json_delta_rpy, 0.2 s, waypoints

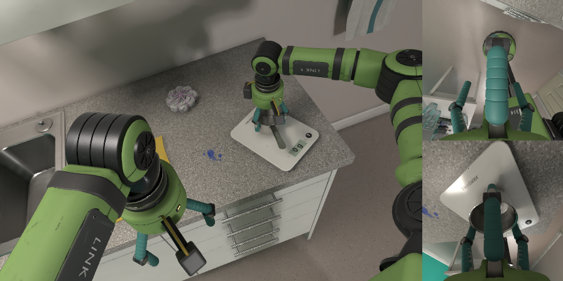R 420 -516 54, 0 0 -100, -34 -94 0, 77. L 407 -75 307, 0 0 -100, 0 -100 0, 102. Camera 223 4 748, 38 -46 -81, -88 -45 -16

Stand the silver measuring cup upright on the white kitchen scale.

{"right": {"position": {"x": 0.0, "y": 0.0, "z": -6.0}, "rotation": {"roll": 0.3, "pitch": -0.1, "yaw": 0.6}, "grip": 0.70}, "left": {"position": {"x": 0.0, "y": 0.1, "z": 0.0}}}
